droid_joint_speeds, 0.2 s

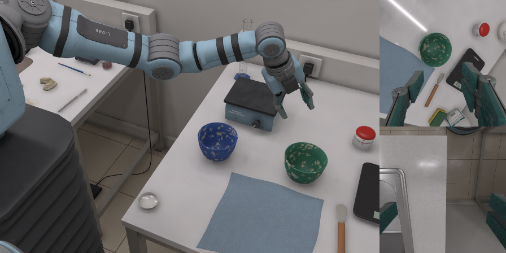R joints 69 0 46 0 -115 0, 552 -212 348, 0 0 -100, 0 100 0, 120. L joints 53 33 52 12 -85 -72, 545 525 296, 32 27 -91, 69 58 42, 56. Torso joints 463. Camera 647 -330 989, -31 66 -68, 91 42 0

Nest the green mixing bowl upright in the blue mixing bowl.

[-0.03, 0.00, -0.02, 0.00, 0.05, 0.00, 0.00, -0.02, -0.02, -0.04, -0.01, 0.06, 0.01, 0.53, -0.098]
